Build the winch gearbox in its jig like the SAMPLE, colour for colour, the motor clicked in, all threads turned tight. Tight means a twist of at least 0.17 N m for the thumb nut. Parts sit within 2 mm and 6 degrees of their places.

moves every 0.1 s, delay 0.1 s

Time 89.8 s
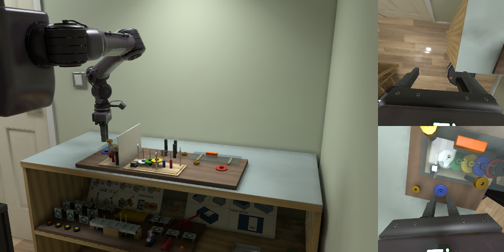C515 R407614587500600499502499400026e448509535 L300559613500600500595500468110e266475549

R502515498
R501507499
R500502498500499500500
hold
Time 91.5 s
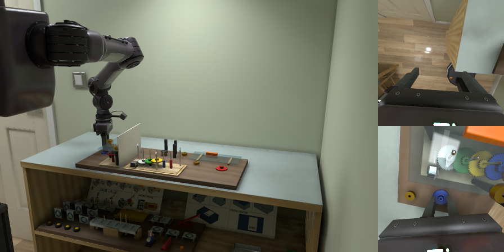C515 R408622587500600500502500400026e446514535 L300559613500600500595500468110e266475549

R501501499
R501499499500500500474
hold
hold
hold
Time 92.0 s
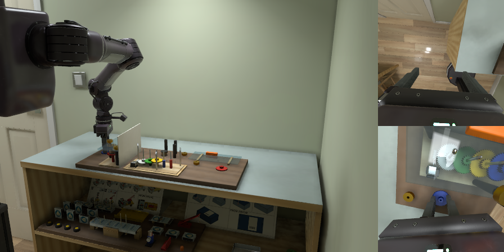C515 R408623587500600500502500400026e446515535 L300559613500600500595500468110e266475549

hold
hold
hold
hold
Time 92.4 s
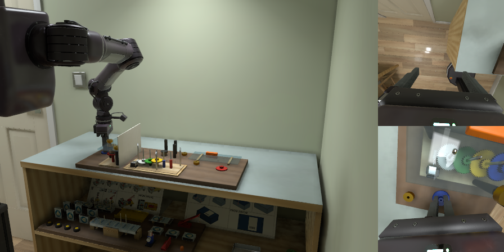C515 R408623587500600500502500400012e446515535 L300559613500600500595500468110e266475549

R500490498
R500478498500500501500
R501465499
R502455498
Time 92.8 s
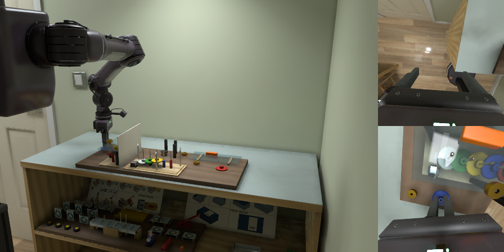C515 R408614587499600500502500400012e449510534 L300559613500600500595500468110e266475549

R505448495e511468495
R510448491
R520455484
R531464477
